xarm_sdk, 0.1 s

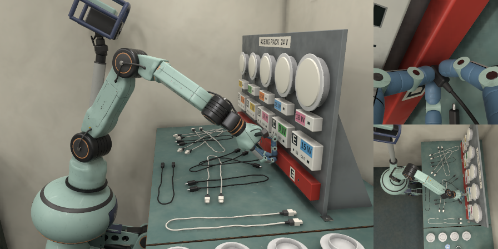R 641 -221 867, 74 1 -67, -67 0 -74, 11, tips 0 -10 141, 15 4 144, -14 4 144. Base. Camera 319 -1088 1252, 4 96 -29, 100 -6 -4
arm.set_servo_cartesian([641.3, -220.7, 866.9, -131.9, 0.4, -89.7])
arm.set_gripper_position(63)
arm.move_thumb(0.0, -9.8, 140.8)
arm.move_index(14.6, 4.2, 144.1)
arm.move_middle(-14.2, 4.3, 143.6)
base.move(0.0, 0.0, 0.0)

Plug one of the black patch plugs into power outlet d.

arm.set_servo_cartesian([641.1, -220.7, 867.1, -131.9, 0.4, -89.7])
arm.set_gripper_position(171)
arm.move_thumb(0.0, -21.8, 144.8)
arm.move_index(21.6, 12.2, 146.1)
arm.move_middle(-20.2, 11.3, 145.6)
base.move(0.0, -0.1, 0.0)
